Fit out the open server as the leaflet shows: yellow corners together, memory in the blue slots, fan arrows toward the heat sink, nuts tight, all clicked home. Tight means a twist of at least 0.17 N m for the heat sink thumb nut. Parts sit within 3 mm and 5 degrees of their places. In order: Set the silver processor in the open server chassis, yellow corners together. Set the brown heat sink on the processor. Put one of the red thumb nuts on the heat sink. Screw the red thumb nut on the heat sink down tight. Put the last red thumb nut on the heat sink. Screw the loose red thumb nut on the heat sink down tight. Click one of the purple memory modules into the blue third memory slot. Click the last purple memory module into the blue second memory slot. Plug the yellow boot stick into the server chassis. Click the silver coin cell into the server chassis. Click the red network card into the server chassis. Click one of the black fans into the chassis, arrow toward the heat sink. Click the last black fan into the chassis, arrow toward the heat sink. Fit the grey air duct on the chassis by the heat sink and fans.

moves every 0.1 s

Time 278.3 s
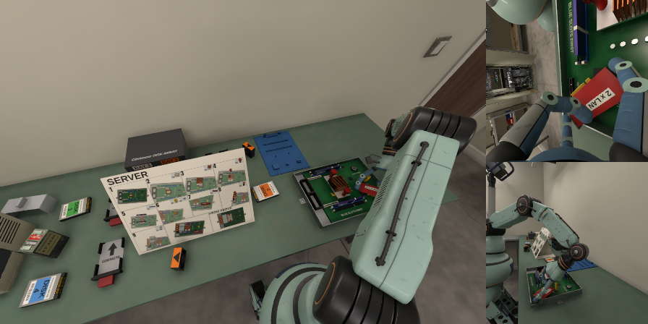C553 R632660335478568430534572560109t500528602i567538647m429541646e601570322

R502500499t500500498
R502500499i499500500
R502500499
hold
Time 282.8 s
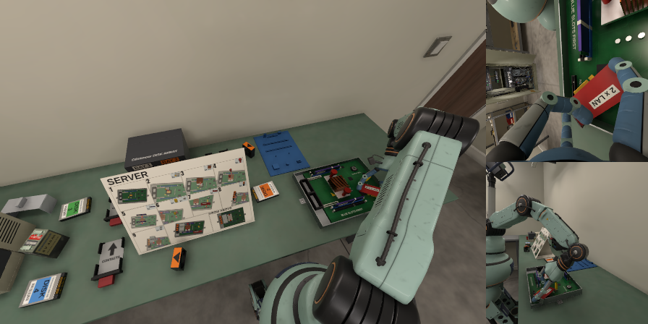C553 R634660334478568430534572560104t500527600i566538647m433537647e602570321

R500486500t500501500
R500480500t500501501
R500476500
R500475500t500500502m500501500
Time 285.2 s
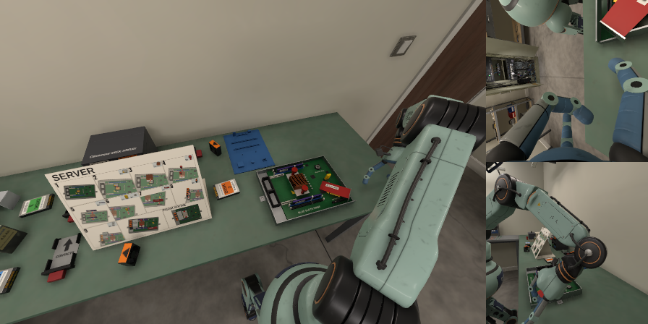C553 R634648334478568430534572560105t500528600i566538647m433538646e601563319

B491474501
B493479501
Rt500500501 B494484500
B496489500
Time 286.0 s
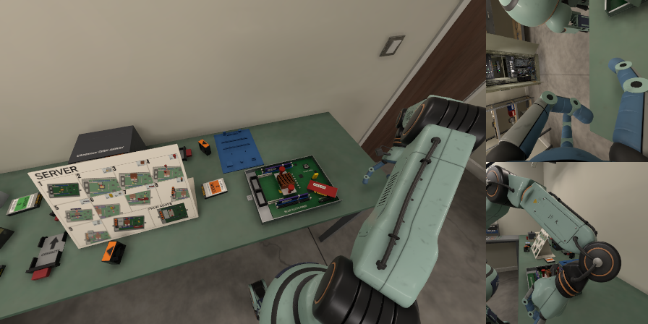C553 R634648334478568430534572560105t500528602i566538647m433538646e600563319

hold
Rt500500498
hold
hold
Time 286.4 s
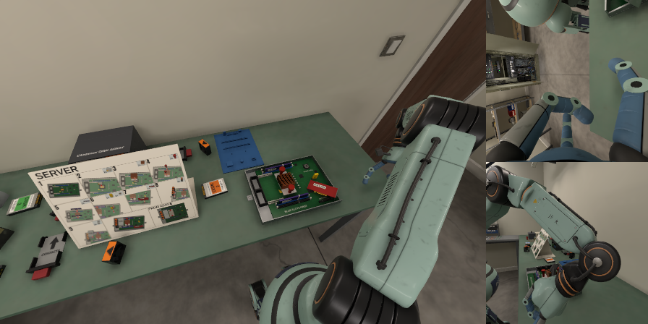C553 R634648334478568430534572560105t500528600i566538647m433538646e600563319

R499500500500499500500t500498502i495497501m506497501
R494500501503491500500t500473532i478487500m523487500
R488499502506482500500t500434546
R481497503509472500500t500427538
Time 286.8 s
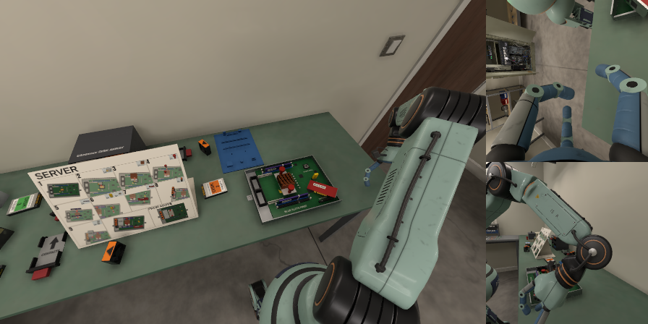C553 R631648334490572432522569569064t500488640i547527647m453527647e595557319

R476498503511465502500t500450516
R474498503512462504500t500476502
R475498503512461505500
R475498503511461507500t500495500
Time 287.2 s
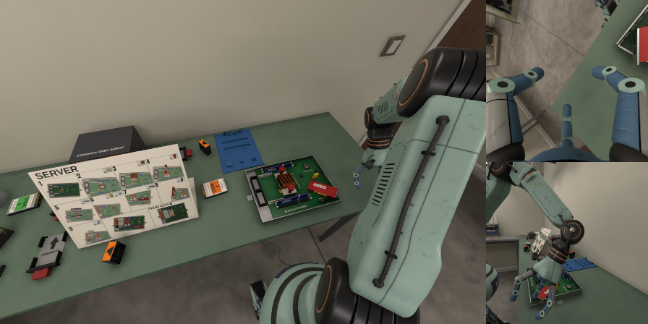C553 R622648336518582446480557580084t500452647i544525647m456526647e578538313

R474498503509461509500
R475499503508461510500
R476499503507460511500
R476498502505461512500
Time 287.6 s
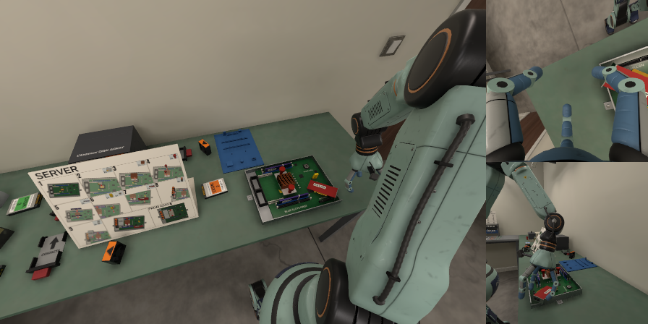C553 R610647338530592475425539554086t500449647i544525647m456526647e567526303

R477498502503461513500
R477499503501461514500
R478499504499461513500
R477499504497460513500
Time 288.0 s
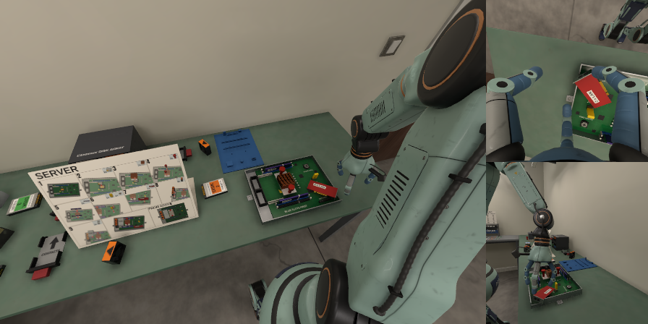C553 R600647340521597491402521501086t500449647i544525647m456526647e563520295

R477500504495461512500
R477500504493461511500
R478500504492461511500
R479501505490460510500
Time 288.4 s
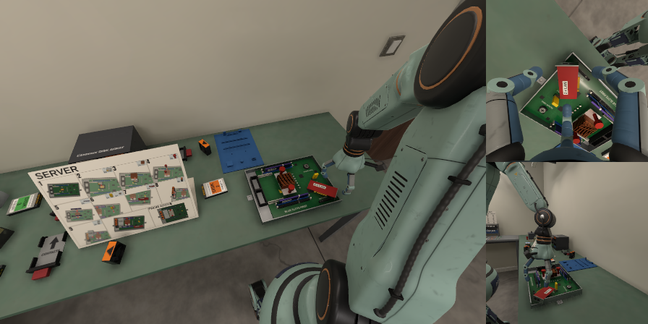C553 R590647341511599489417503445086t500449647i544525647m456526647e561519294

R481504504490462508500
R481513504491467506500
R483521503493475503500
R489526503496486502500
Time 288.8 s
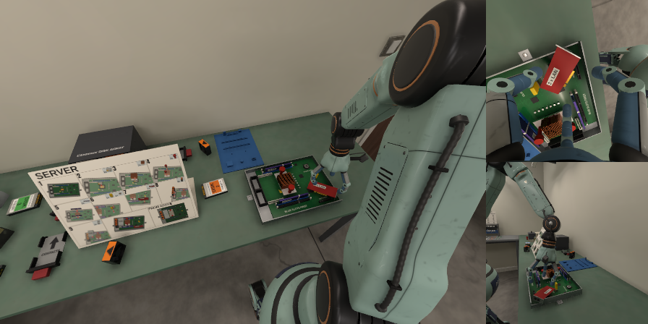C553 R582653342510598481448489415086t500449647i544525647m456526647e560523301

R496526501498495501500
R500516500
hold
hold
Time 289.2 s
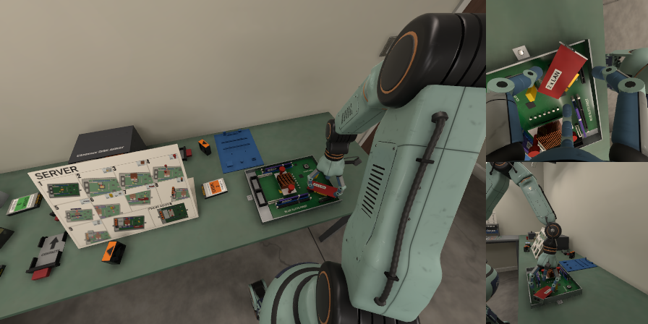C553 R582659343510598480450488414086t500449647i544525647m456526647e560527306

R500500499
Ri499500500m501499500
R501504500501501500500t500505500i494497500m506496500
R501508500502501500500t500501500i499500500m501500500
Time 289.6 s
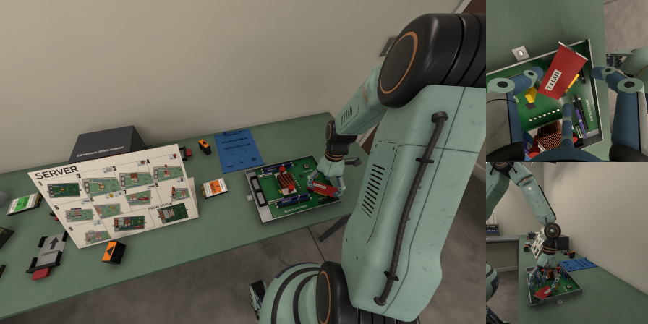C553 R582660343510598481449489415080t500451647i542524647m459524647e561527306

R501509499502500500500t500506499i493496499m507496499
R501509499502500500500t500499500i501501500m498501500
R501509499i502501500
R501509498t500497500
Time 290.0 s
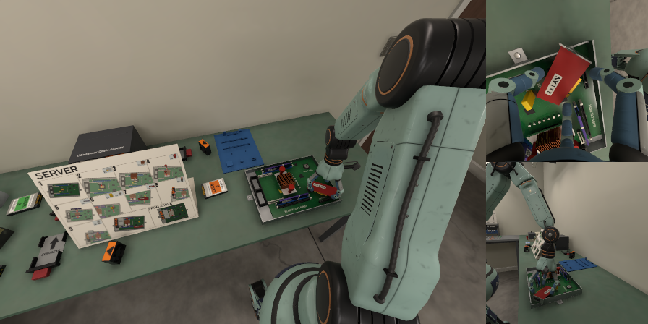C553 R582664342510598483449491415080t500452647i542524646m458524646e561529308

R501507499
R500505499
R500503500
hold
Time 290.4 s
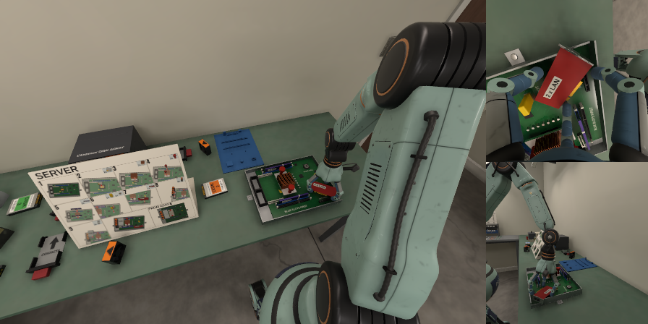C553 R583666342510598483449491414082t500451647i543525646m457524647e562530309

R500500500
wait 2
R500501500
R500503500
R500503500
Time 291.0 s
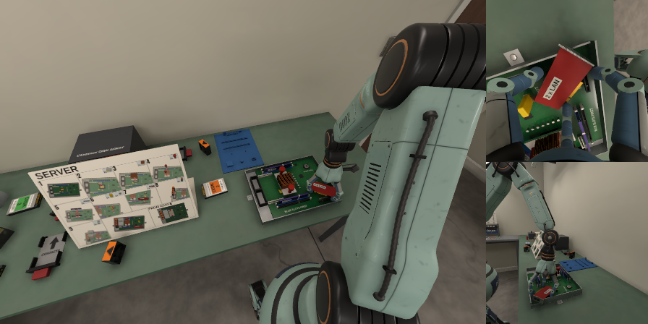C553 R582666342510598484449491414082t500451647i543525646m457524647e562530310

R500502500
R500502499
hold
R500501500
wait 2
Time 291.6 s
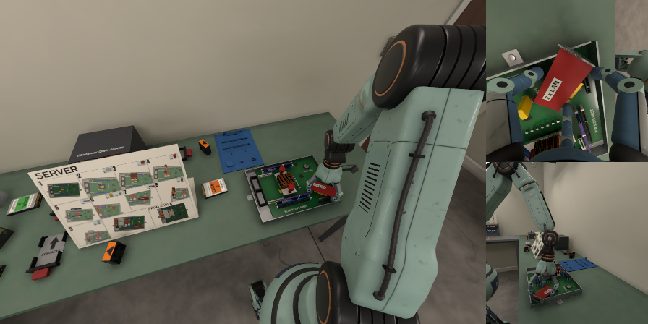C553 R582667342510598484449491414082t500451647i543525646m458525646e562531310

Rt500506500i495497500m505497500
Rt500512500i490494500m510494500
Rt500512500i490494500m510494500
Rt500502500i498498500m503498500
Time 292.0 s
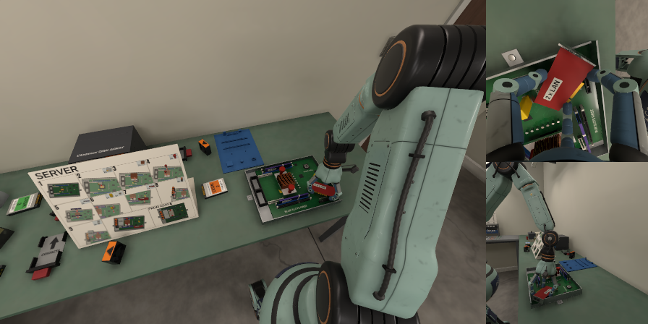C553 R582667342510598484449491414069t500458647i536522647m463522647e562531310

Rt500505499i495496499m506495499
Rt500509497i490493497m511491497
Rt500511497i489492497m512491496
Rt500514497i488491497m514489496
Rt500515497i492492498
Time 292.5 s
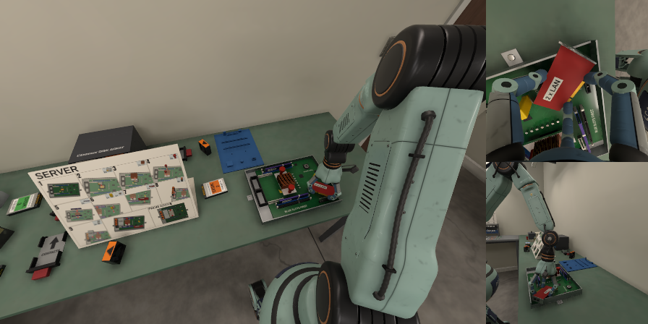C553 R582667342510598483449491415061t500459646i530520645m467521646e562531310

Ri494491498m510489497
Rt500513498i494490498
Rt500511498i491488497m512489497
Rt500508499i491490497m512492497
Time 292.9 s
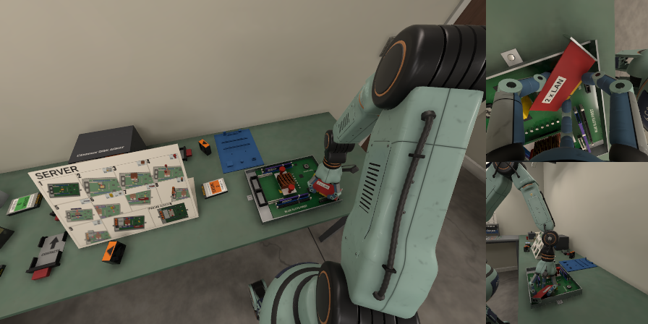C553 R582667342510598483449491415051t500467645i528518645m470516645e562531310

R500499500t500506499i494491498m509494498
R500497500t500504499i497493499m507496498
R501496500t500502500i500495500m504497499
R501495500t500501500i502496500m502498500
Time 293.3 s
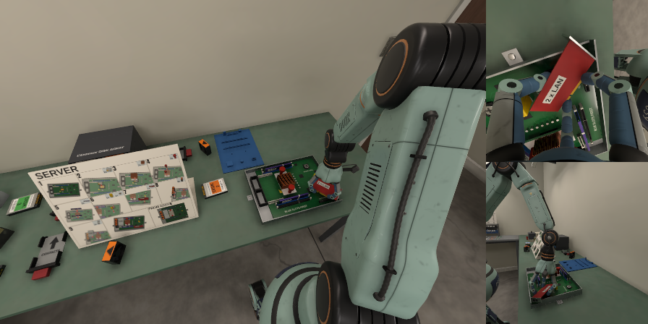C553 R582666341510598483449491415051t500466646i528518646m470517646e562530310

R501493500t500501500i503497500m501498500
R500491500t500501500i502499500
R500490500t500500501i502501500m499499500
R500488500
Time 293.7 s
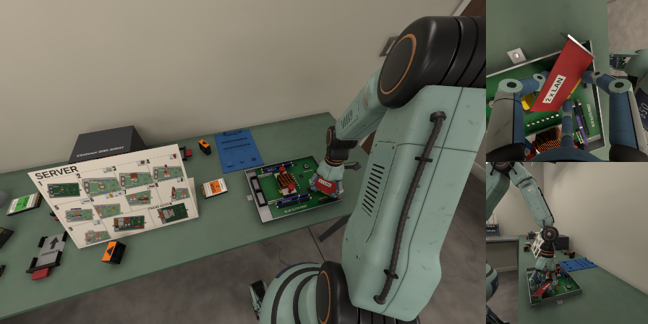C553 R582662341510598484449491414053t500465647i530517646m471517646e561528307

R500488500m498499500
R500488500i500501500m499499500
R500490500i499500500m501500500
R500494500
